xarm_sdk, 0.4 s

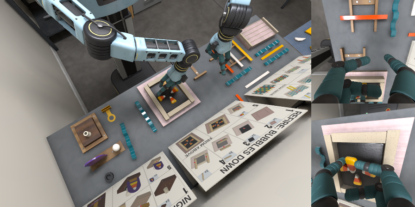R 479 23 56, -1 -28 -96, 0 96 -28, 18, tips 19 -43 133, 19 -9 116, -19 -21 85, -19 -92 115. L 502 235 141, 0 0 -100, 100 -3 0, 31, tips 18 53 131, 19 6 119, -19 21 85, -19 92 115. Base. Camera 712 -209 739, -27 16 -95, 55 84 -1
right.set_servo_cartesian([478.7, 23.2, 55.7, -164.0, -0.2, 179.7])
right.set_gripper_position(140)
right.move_thumb(19.0, -43.3, 132.9)
right.move_index(18.6, -8.7, 115.9)
right.move_middle(-18.6, -21.3, 84.9)
right.move_ring(-18.6, -91.8, 115.1)
left.set_servo_cartesian([501.8, 234.6, 141.2, -179.9, 0.0, 88.3])
left.set_gripper_position(237)
left.move_thumb(18.5, 53.5, 131.3)
left.move_index(18.6, 6.2, 118.6)
left.move_middle(-18.6, 21.3, 85.0)
left.move_ring(-18.6, 92.4, 114.8)
base.move(0.0, 0.0, 0.0)

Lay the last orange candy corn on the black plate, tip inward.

right.set_servo_cartesian([477.5, 21.2, 39.1, -164.2, 0.2, 177.8])
right.set_gripper_position(24)
right.move_thumb(19.0, -39.8, 133.0)
right.move_index(18.6, -11.2, 114.1)
right.move_middle(-18.6, -21.4, 85.5)
right.move_ring(-18.6, -91.5, 115.7)
left.set_servo_cartesian([501.7, 234.6, 141.3, -179.9, -0.1, 88.3])
left.set_gripper_position(234)
left.move_thumb(18.5, 52.8, 131.1)
left.move_index(18.6, 6.6, 118.7)
left.move_middle(-18.6, 21.3, 85.4)
left.move_ring(-18.6, 91.8, 115.0)
base.move(-0.1, -0.1, 0.0)
